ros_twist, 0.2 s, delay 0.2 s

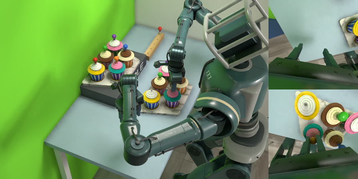R 301 -63 130, 4 0 -100, 50 -87 2, 21. L 393 215 167, 0 1 -100, -51 -86 0, 71. Base. Camera -69 1121 1381, 30 -63 -72, -91 -42 -2

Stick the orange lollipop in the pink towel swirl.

right_twist: {linear: {x: 0.000, y: 0.000, z: 0.005}, angular: {x: 0.00, y: 0.00, z: 0.00}}
right_gripper: {position: 0.018}
left_twist: {linear: {x: 0.000, y: 0.000, z: 0.000}, angular: {x: 0.00, y: 0.00, z: 0.00}}
left_gripper: {position: 0.071}
cmd_vel: {linear: {x: 0.000, y: 0.000}, angular: {z: 0.00}}
